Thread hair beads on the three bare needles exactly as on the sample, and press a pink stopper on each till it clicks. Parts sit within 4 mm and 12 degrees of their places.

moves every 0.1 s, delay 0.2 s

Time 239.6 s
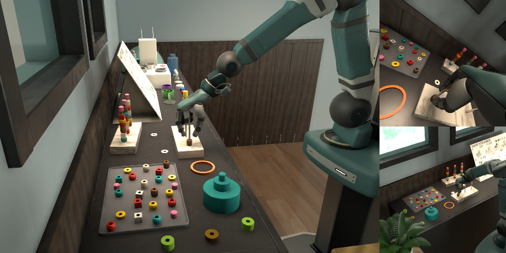C523 R501597463499599490401500511011t516529624i515565625m507545562e605497470

Rt499498500
Rm500501504
Rm500500502
Rm500500502
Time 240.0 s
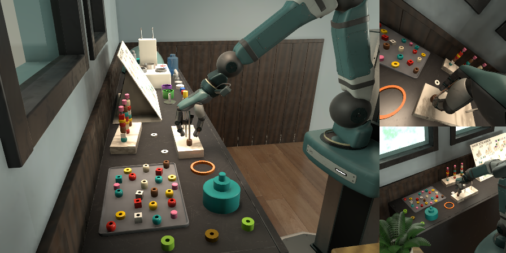C523 R501597463499599490401500511014t516527624i515567625m507543571e605497470

hold
Rt500500501
R500498500
R500487500
R500474500
R501463500
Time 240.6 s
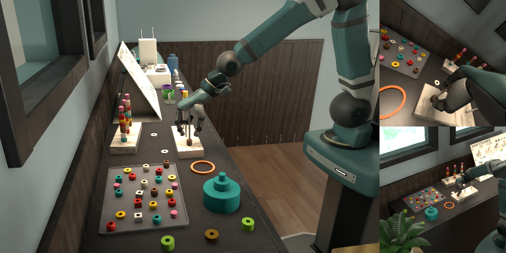C523 R501596463499599490401500511015t515526625i515568625m507543574e605497470

R499458499
R496462492500498500500
R491471482501495500500
R484489468501492500500
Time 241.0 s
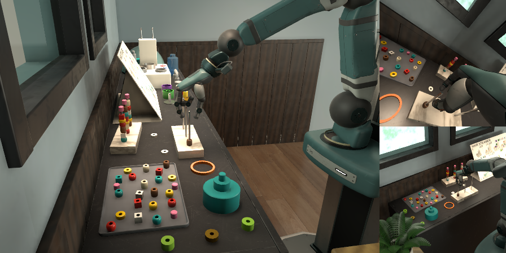C523 R501579462499599490401500511015t515526625i515568625m507543574e612496470

R478506457501489500500
R476515452502488500500
R477517450502488500500
R477517450501489500500
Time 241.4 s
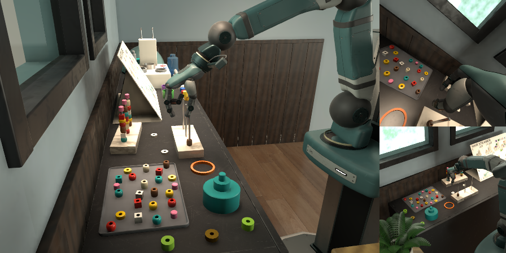C523 R493576448500600492400500497015t515526625i515568625m507543574e607497469

R476517450501490501500
R476518450501490501500
R477518450501490501500
R477517450501490501500
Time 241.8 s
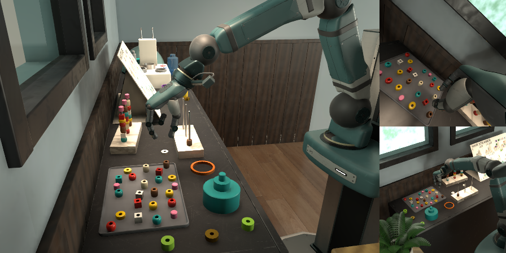C523 R483584427502600495402501481015t515526625i515568625m507543574e592502462

R477517450501490501500
R477518450501491501500
R477518451501492502500
R479518454501492502500
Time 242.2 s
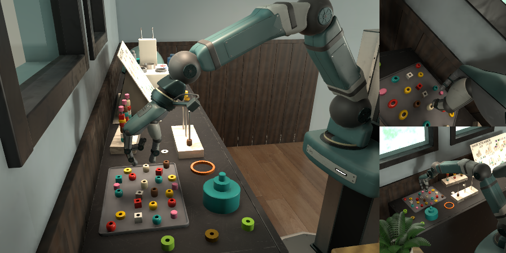C523 R472591406502600498406501467015t515526625i515568625m507543574e578511453

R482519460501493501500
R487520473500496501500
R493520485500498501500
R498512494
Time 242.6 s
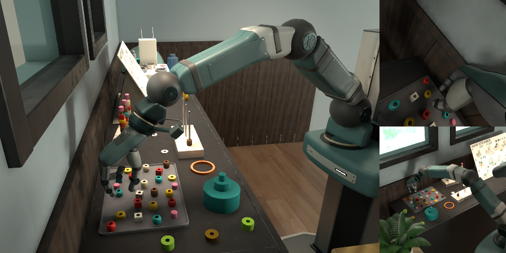C523 R464599388501600500410501457015t515526625i515568625m507543574e566525443

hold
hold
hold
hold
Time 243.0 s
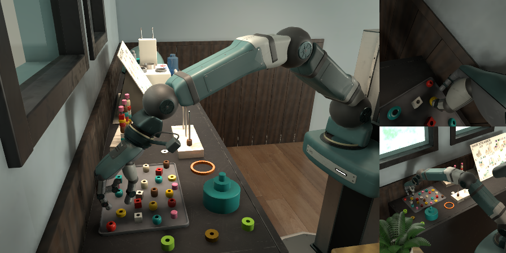C523 R463603386500600500410500456015t515526625i515568625m507543574e563529440

R498498512499503500500
R497497525498507500500
R497499528498507499500
R498502524498506499500
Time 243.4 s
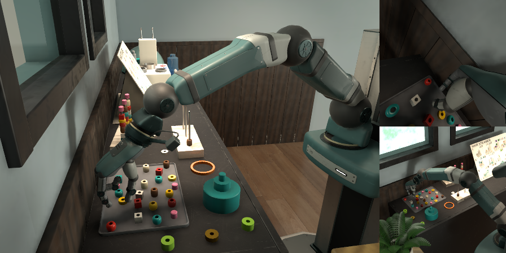C523 R462603389500600499409500458015t515526625i515568625m507543574e564528441

R498502514499504500500
hold
R500500501
hold
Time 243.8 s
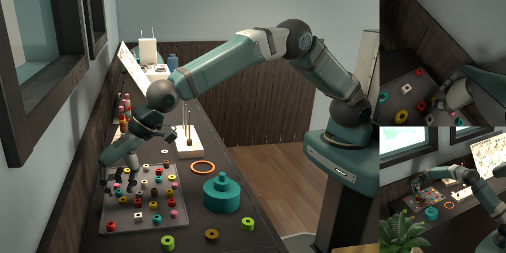C523 R461603397501600496406499466015t515526625i515568625m507543574e565525445

Ri500499500
R500498501503496501500
R500497501506491502500
R500498501507489503500
R500500501508489503500
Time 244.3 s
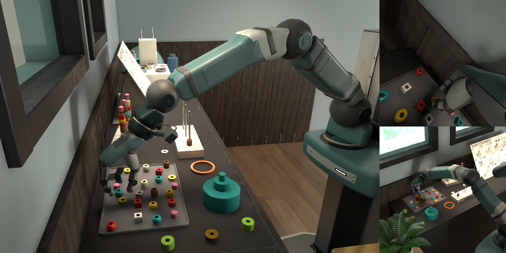C523 R461603397500600498407500463014t515526625i516567625m507543574e565525445

R500501501507490503500
R500502501506491503500
R500502501503495502500
R500501500
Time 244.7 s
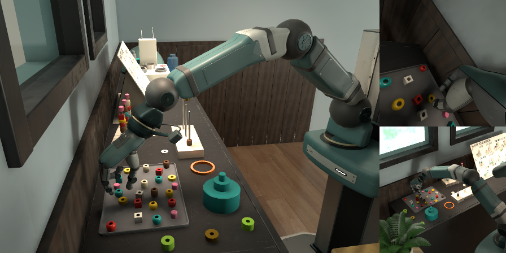C523 R461603398495599509414500449014t515526625i516567625m507543574e565525445

hold
hold
R500505500
R501511500
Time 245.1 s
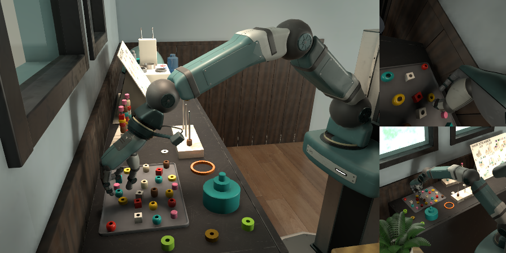C523 R461603399493599512417500445014t515526625i516567625m507543574e565525445

R501512499
R500510499
R500509500
R500508501
